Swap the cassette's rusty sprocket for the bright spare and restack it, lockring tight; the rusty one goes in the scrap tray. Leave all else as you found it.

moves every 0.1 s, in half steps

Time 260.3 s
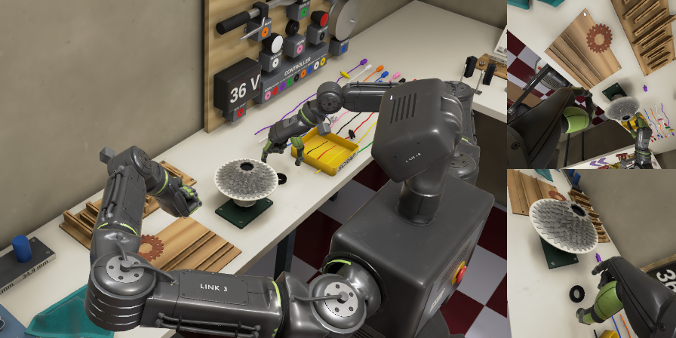C539 R533751568500600500400500501048t516505623i515592625m506544574r490540566l478539560e631693558 L481712495565521573504403524000t532422594i529390621m505460564r490463559l478462555e462672390

R501520497t500511487i500490490
R501522497t500509488i500489487e492502502
R501522497t500508500i501489497m500500499r500500499l501500499e492502502
R499520498t500500498i500499495m500500501r500501500l501500500e498502501
R502522499t498500495i500500493m500500501
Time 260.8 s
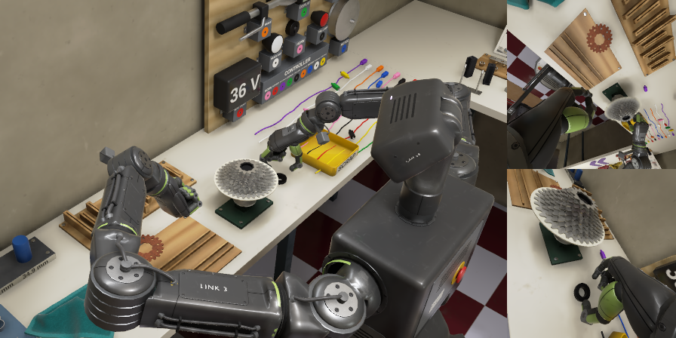C539 R533757568500600500400500501029t516516614i516578615m506544574r490540565l479539559e630694558 L481712495565521573504403524000t532422594i529390621m505460564r490463559l478462555e462672390

R502520499t500499494i500501493r500500501
R501518497
R499510498
hold
R501498497
hold
R501500497
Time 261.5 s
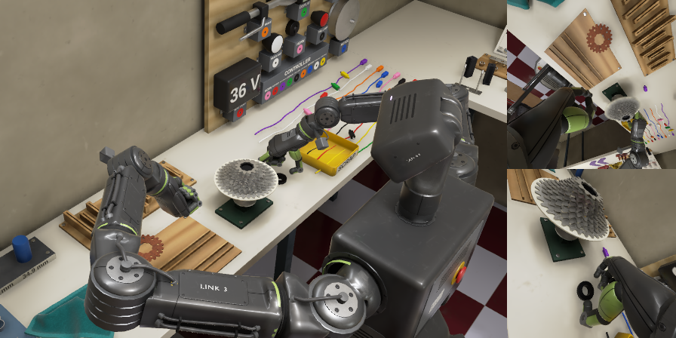C539 R533761568500600500400500501031t516515608i516579608m506544575r490540566l479539560e629695559 L481712495565521573504403524000t532422594i529390621m505460564r490463559l478462555e462672390

R500510500
R498520501
R498524501
R500522500499498498500
R501516497
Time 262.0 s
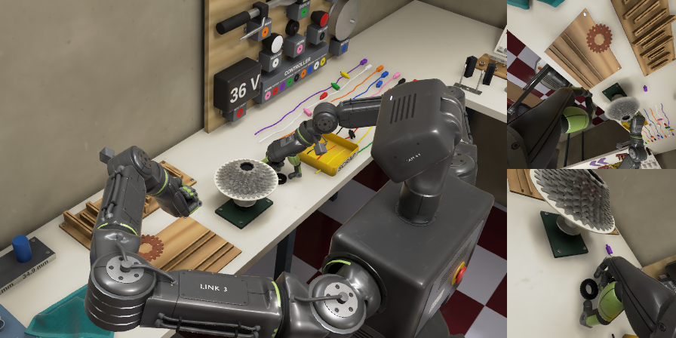C539 R532767569500600500400500500031t516515608i516579608m506544575r490540566l479539560e628697559 L481712495565521573504403524000t532422594i529390621m505460564r490463559l478463555e462672390

R501510497
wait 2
R501498497
hold
Rt501503498i501495499
Rt501504498
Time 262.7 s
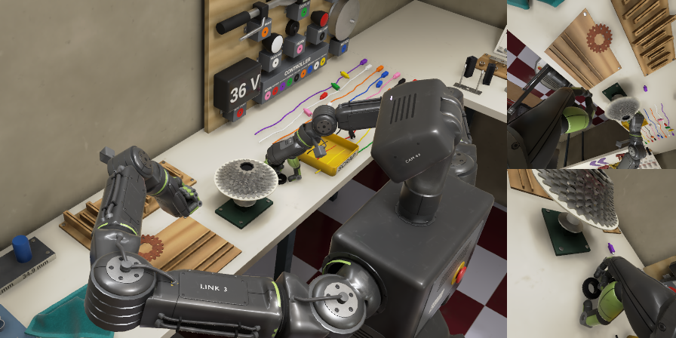C539 R532768569501600500400501500030t516516608i516578608m506544575r490540566l479539560e627698559 L481712495565521573504403524000t532422594i529390621m505460564r490463559l478463555e462672390

Ri501495500
Rt500505500i500495500
Rt500504500i500495500
Rt500499500i500499500m500500499
Rt501503499i501496498m500500498r500500499l500500499
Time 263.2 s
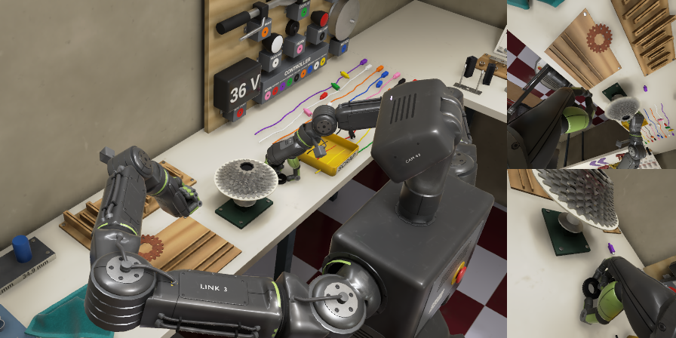C539 R532768569501600500400501500023t516519607i517572608m506544574r490540566l479539560e627698559 L481712495565521573504403524000t532422594i529390621m505460564r490463559l478463555e462672390

Rt500508498i501492497m500500497r500500497l500500497
Rt501511497i502490496m500500497
Rm500500497r500500497l501500497
Rt501511497i502489496m500500497r500500497
Rm500500497r500500497l500500498
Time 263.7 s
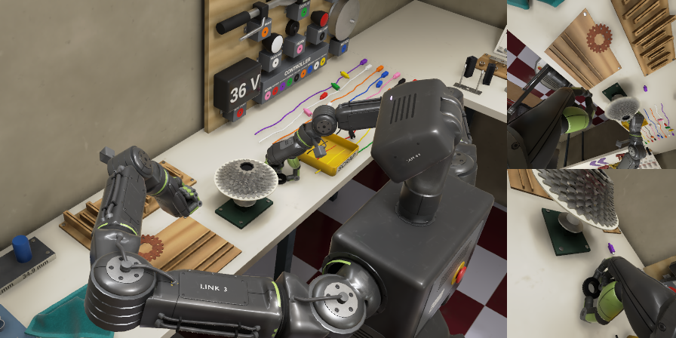C539 R532768569501600500400501500020t517522606i517571607m506544569r490540562l479539556e627698559 L481712495565521573504403524000t532422594i529390621m505460564r490463559l478462555e462672390

Rm500500497r500500497l500500498
Rm500500497r500500497l500500498
hold
Rm500500497r500501498l500501498
R500498500
hold
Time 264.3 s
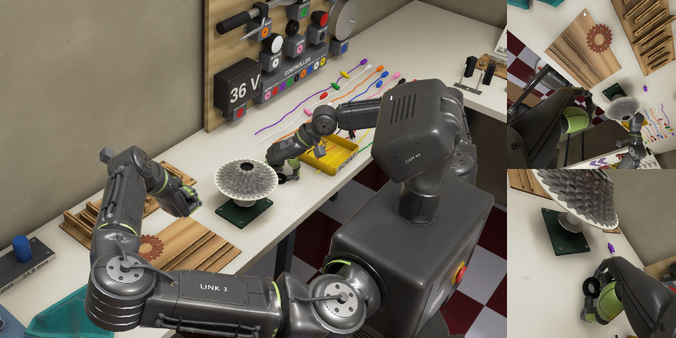C539 R532768569501600500400501500020t517522606i517571607m506544564r491540558l479540552e627698559 L481712495565521573504403524000t532422594i529390621m505460564r490463559l478462555e462672390

Rm500501498r499501499l500501499
hold
hold
R501484497r500501499l500501499
R502466499
R502444499501496502500
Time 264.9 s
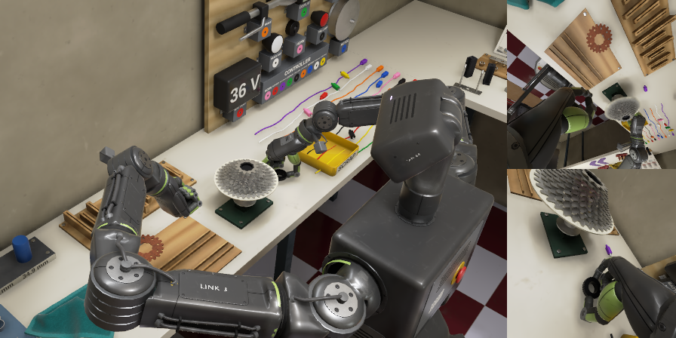C539 R532764569501600500400501499021t517522606i517571607m506545562r490542556l478542551e628697559 L481712495565521573504403524000t532422594i529390621m505460564r490463559l478462555e462672390

R501424497500490500500
R501410497500488500500
R499400498500488500500e501470502
R498398496502486499500
R496400493502484499500
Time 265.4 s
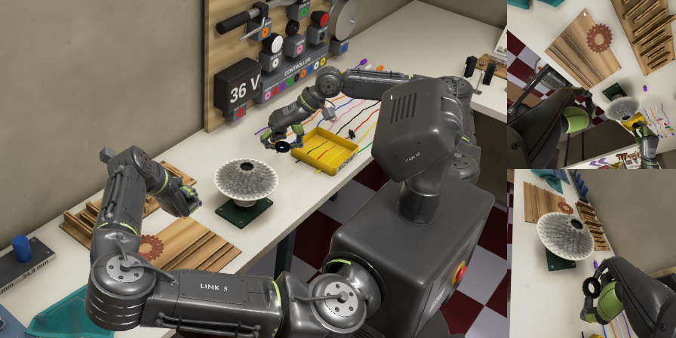C539 R532738569500600500401500487021t517522606i517571607m506545562r490542556l478542551e629690559 L481712495565521573504403524000t532422594i529390621m505460564r490463559l478462555e462672390

R489412483499478498500
R480426474499470498500
R473452466500466500500
R471476461500466500500
R469492458500466500500e454494506
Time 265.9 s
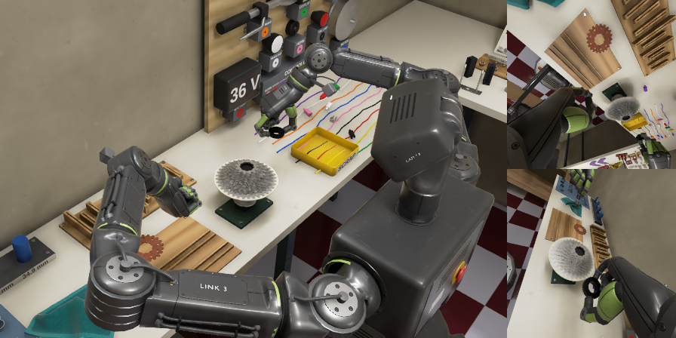C539 R525725561501600500409501459021t517522606i517571607m506545562r490542556l478542551e620687561 L481712495565521573504403524000t532422594i529390621m505460564r490463559l478462555e462672390

R469498458500464500500e451496505
R469498458500464500500e450498504
R467496459498466501500
R467498459500466500500
R469498458500466500500
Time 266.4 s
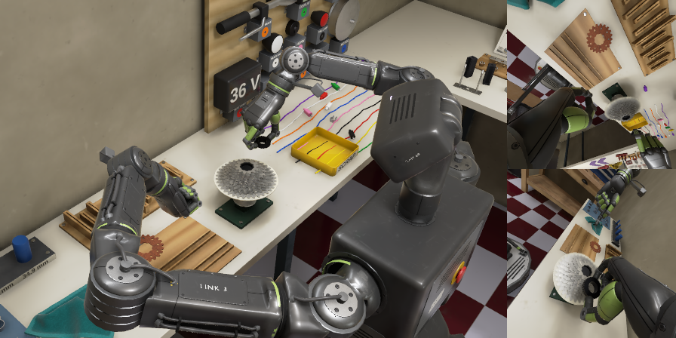C539 R517725551500600500425501434021t517522606i517571607m506545562r490542556l478542551e606686561 L481712495565521573504403524000t532422594i529390621m505460564r490463559l478462555e462672390

R469498458500466500500
R470500459500466500500
R472508463500470500500
R477516469500474500500
R488524481500484500500
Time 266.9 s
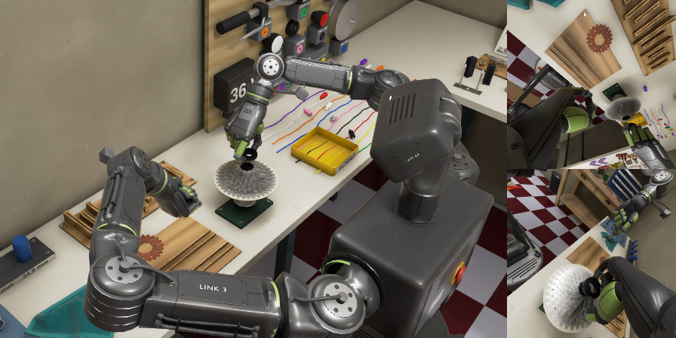C539 R509727541501600500448501415021t517522606i517571607m506545562r490542556l478542551e592688560 L481712495565521573504403524000t532422594i529390621m505460564r490463559l478462555e462672390

R498528492e490510498
R501518497e502500499
hold
hold
hold
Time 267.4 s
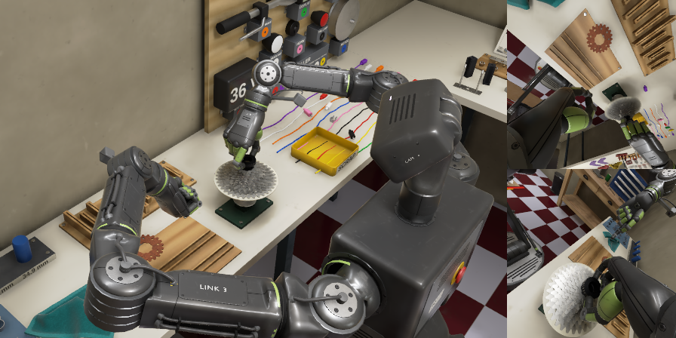C539 R508731540501600500450501414021t517522606i517571607m506545562r490542556l478542551e591689559 L481712495565521573504403524000t532422594i529390621m505460564r490463559l478462555e462672390

R502502499
R502506499
R501508497
R501508497501502502500
R501504497501512502500
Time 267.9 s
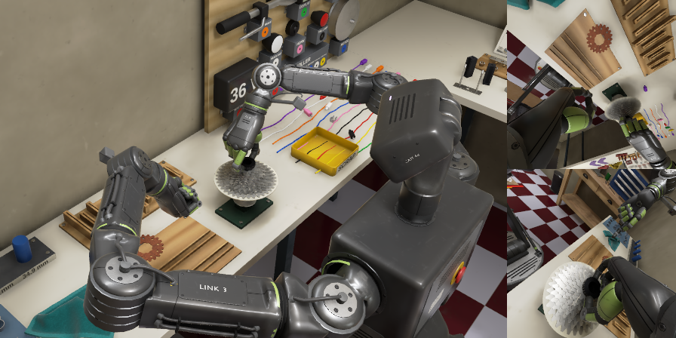C539 R508733540500600501448501414021t517522606i517571607m506545562r490542556l478542551e591690559 L481712495565521573504403524000t532422594i529390621m505460564r490463559l478463555e462672390

R502500499500524500500
R502496499498538501500
R502496499498552501500
R502496499500568500500
R504498498500580500500
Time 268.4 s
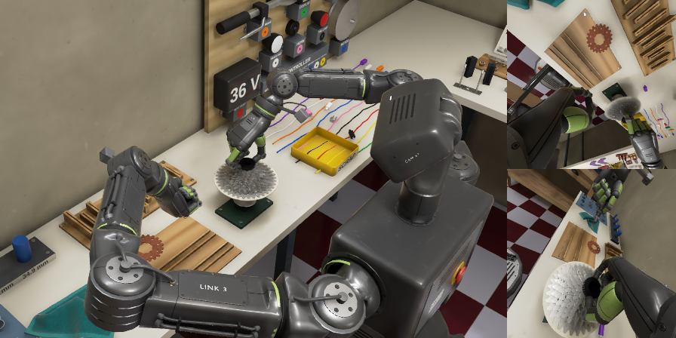C539 R508733540501600500415501448021t516522606i517571607m506545562r490542556l478542551e600689561 L481712495565521573504403524000t532422594i529390621m505460564r490463559l478462555e462672390

R504496498500584500500e537468501
R504496498500582500500
R504498498500580500500
R502498499498582501500
R502496499498586501500
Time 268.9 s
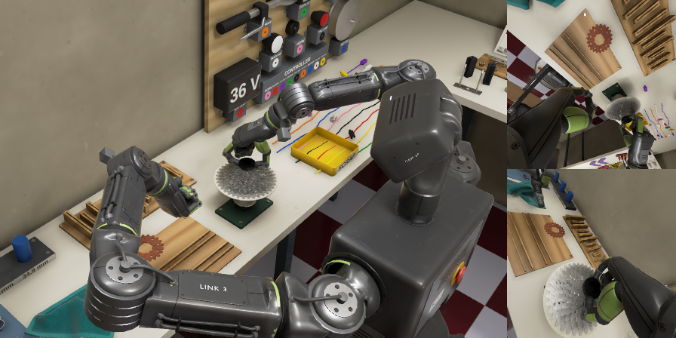C539 R509733540500600499403500523021t516522606i517571607m506545562r490542556l478542551e605682561 L481712495565521573504403524000t532422594i529390621m505460564r490463559l478462555e462672390

R504496498500592500500
R501498497500596500500
R501498497500600500500
R502496499499600498500
R502498499501598497500
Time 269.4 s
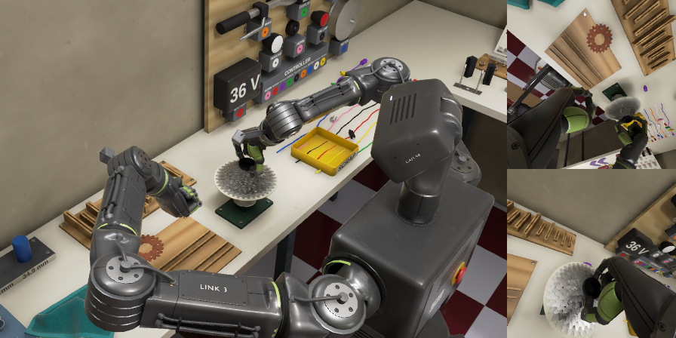C539 R509733540499600499457501590021t516522606i517571607m506545562r490542556l478542551e589680558 L481712495565521573504403524000t532422594i529390621m505460564r490463559l478463555e462672390

R501498497501598497500e407480465
R501498497499598498500e415448454
R503500496498600496500e418428442
R503500496500600496500e425428435
R503498496500600496500t503510497i501489497r500501500e432442434
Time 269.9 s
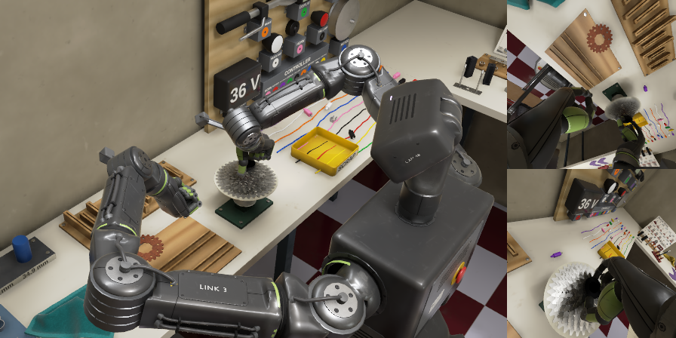C539 R509733539498600500538500593021t516522606i517571607m506545562r490542556l478542551e567667545 L481712495565521573504403524000t532422594i529390621m505460564r490463559l478462555e462672390

R501498497499598498500e444478448
R501498497497592499500
R501500497497558499500
hold
R502498499497504499500
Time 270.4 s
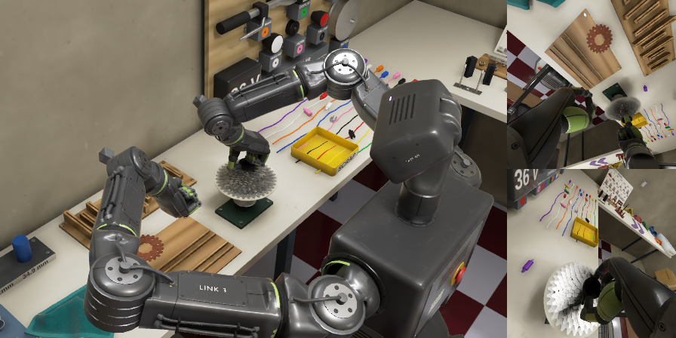C539 R509733539498600501585501553021t517522606i517571608m506545562r490543556l478542551e559665538 L481712495565521573504403524000t532422594i529390621m505460564r490463559l478462555e462672390

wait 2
Rt501508498i501491498
Rt500503499i500497499
Rt500499500i500501500
R504500498t500497500i500503500
R504500498t499495500i499504500
hold
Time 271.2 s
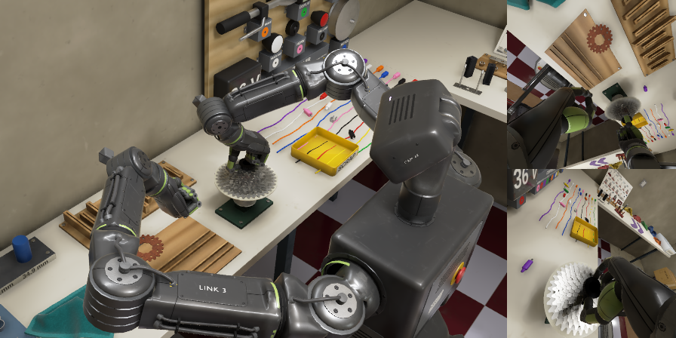C539 R509733539499600501585501553025t516519606i516574608m506545562r490543556l478542551e559666538 L481712495565521573504403524000t532422594i529390621m505460564r490463559l478462555e462672390

Rt500498500
Ri500502500
R504498500500496500500
R503498501500476500500
R503496501500454500500
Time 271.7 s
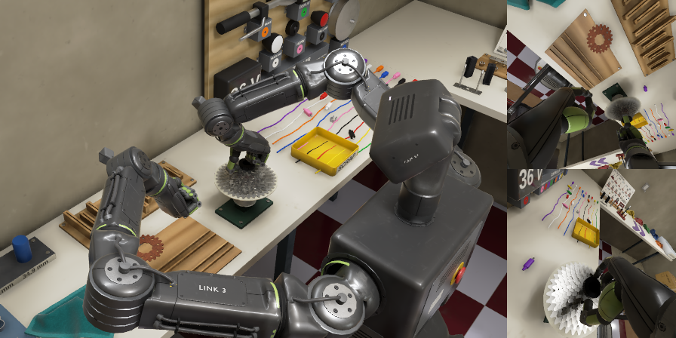C539 R509733539499600500583500556028t516517606i516577608m506545562r490543556l478542551e559665539 L481712495565521573504403524000t532422594i529390621m505460564r490463559l478462555e462672390

R503496501501428502500e527476513
R503496501501410502500
R504498503500402500500m500499505r500500503l500498503e552476527
R504498503500400500500m500499506r500499504
R503496501500400500500m500500507r500498507l501498506e570488534
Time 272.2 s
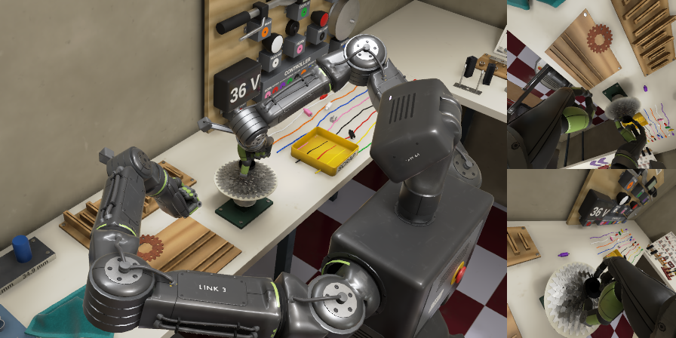C539 R509733539499600500511500599028t516517606i516577608m506544567r490542559l478540553e571659545 L481712495565521573504403524000t532422594i529390621m505460564r490463559l478462555e462672390

R503498501500402500500m500500506r500499504l501500504
R503498501500402500500m500500505r500501503l500500502e586508539
R503498501498400501500r500500502l500500502
R503496501498400501500m500500502e586520531
R503498501501402502500
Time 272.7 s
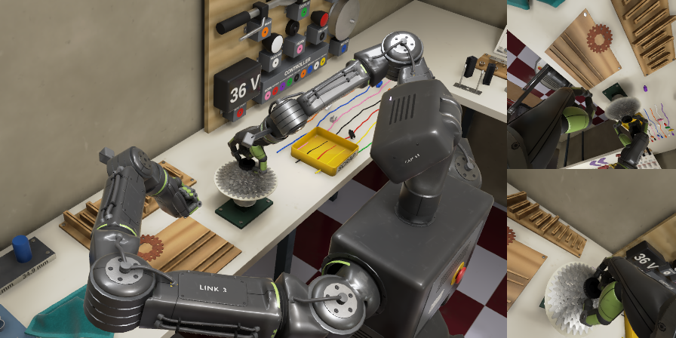C539 R509733539501600499425501567028t516517606i516577608m506544574r490541564l478540558e594661554 L481712495565521573504403524000t532422594i529390621m505460564r490463559l478462555e462672390

R500498500501412502500r500499501l500500501
R500498500500422500500r500499501
R498496501498428501500r500499501
R498498501498430501500
R500498500501432502500l501499501
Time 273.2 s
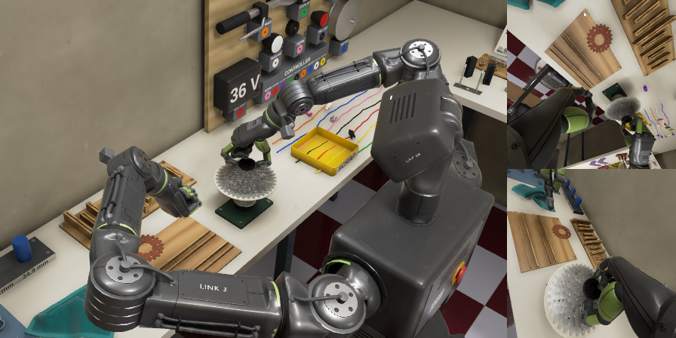C539 R508733540501600499400501505028t516517606i516577608m506544574r490540566l478540559e605668558 L481712495565521573504403524000t532422594i529390621m505460564r490463559l478462555e462672390

R502498499501432502500
R502498499500428500500
R502498499500422500500
R501500497500414500500
R501500497500404500500
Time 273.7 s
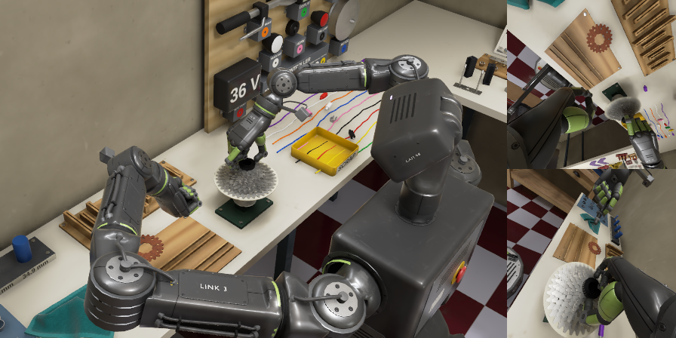C539 R508733540501600500425501434028t516517606i516577608m506544574r490540566l479539560e599680560 L481712495565521573504403524000t532422594i529390621m505460564r490463559l478462555e462672390

R501498497501400502500e414520486
R501498497501398502500
R501498497503398501500
R501500497502400499500e404504460
R503500496502400499500
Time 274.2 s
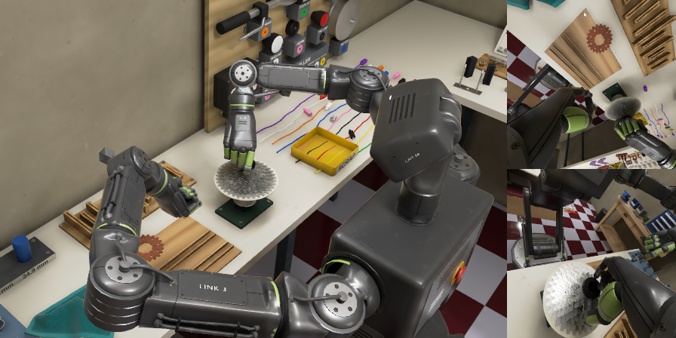C539 R508733539500600500510500400028t516517606i516577608m506544574r490540566l479539560e575684553 L481712495565521573504403524000t532422594i529390621m505460564r490463559l478462555e462672390

R503498496502400499500
R504498498502430499500
R503498501502470499500
R504498503
hold
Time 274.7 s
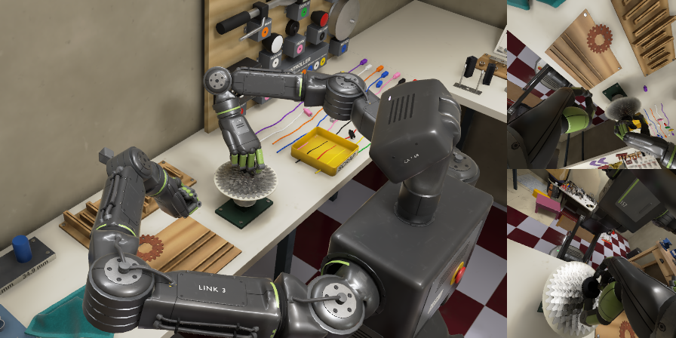C539 R508733539500600500557500418028t516517606i516577608m506544574r490540566l479539560e563685547 L481712495565521573504403524000t532422594i529390621m505460564r490463559l478462555e462672390

hold
hold
hold
R504498500
hold
hold
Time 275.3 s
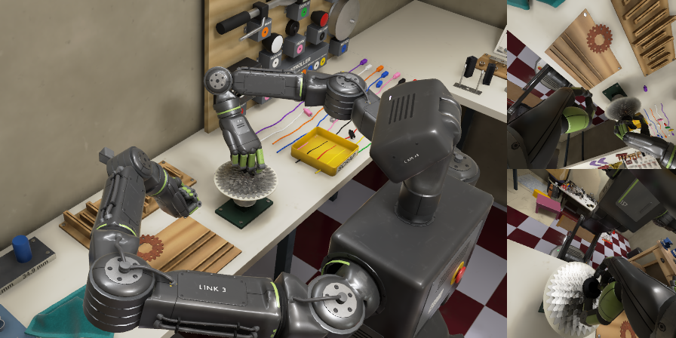C539 R508733539500600501557500418028t516517606i516577608m506544574r490540566l479539560e563684547 L481712495565521573504403524000t532422594i529390621m505460564r490463559l478462555e462672390

hold
Rt501505500i501495500
hold
Ri500495500
Rt500497500
Rt499501500i500497499m500500499l500500499
Rt500506498i501493497m500500497r500500498l500500498
Rt501510497i502489496r500500497l501500497
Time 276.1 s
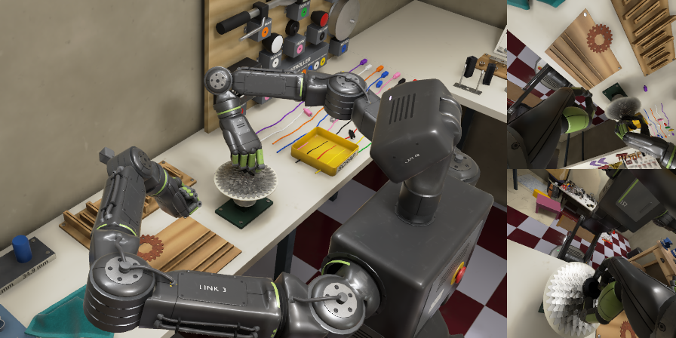C539 R508733539500600501557500418022t516521606i517572607m506544573r490540565l479539559e563684547 L481712495565521573504403524000t532422594i529390621m505460564r490463559l478462555e462672390

Rm500500497r500500497
R503498501500506500500t501510497i502488496m500500497r500500497l501500497e502492499
R503498501501528502500m500500497r500500497
R503498501501552502500m500500497r500500497l500500498
R503498501500576500500m500500497r500500497l500500498
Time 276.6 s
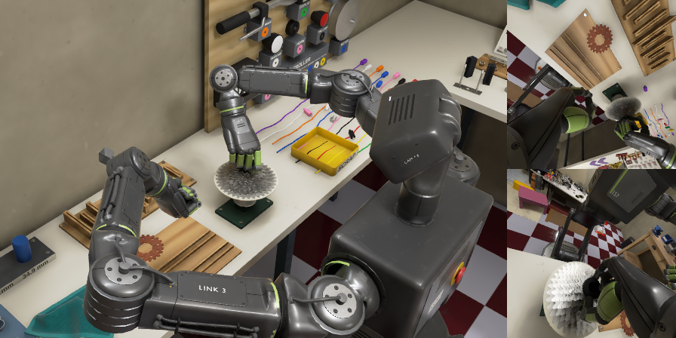C539 R508733539500600501539501408020t516522606i517571607m506544568r491539560l479539555e568684550 L481712495565520573504403524000t532422594i529390621m505460564r490463559l478462555e462672390

R504498503500594500500e575498540
R504496503500602500500m500500497r499501498l500501498
R504496503498602501500
R503496501499602503500e593488526
R503496501501600502500m500501498r500501499l500501499
